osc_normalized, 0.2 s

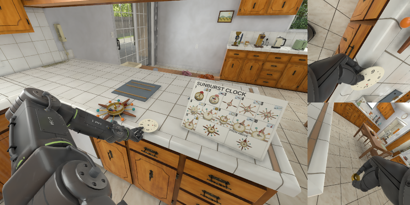R 742 -202 107, 0 0 -100, 95 -32 0, 8, tips 12 26 104, 12 55 106, 5 38 53, -9 36 47, -18 35 42. L 429 517 34, 100 7 -4, 4 0 100, 0, tips 13 -34 104, 20 -44 106, 5 -44 105, -8 -33 51, -17 -32 46. Base. Head 48 33. Camera 114 68 570, 56 62 -54, 74 -67 0

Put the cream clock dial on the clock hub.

[0.000, 0.000, 0.000, 0.000, 0.000, 0.000, 1.00, 0.000, 0.000, 0.000, 0.000, 0.000, 0.000, 0.000, 0.000, 0.000, 0.000, 0.000, 0.000, 0.000, 0.000, 0.000, 0.056, 0.044, 0.131, -0.006, -0.003, 0.038, 1.00, 0.000, 0.000, 0.000, 0.000, 0.000, 0.000, 0.000, 0.000, 0.000, 0.000, 0.000, 0.000, 0.000, 0.000, 0.000, 0.000, 0.000, 0.000, 0.000, 0.000]
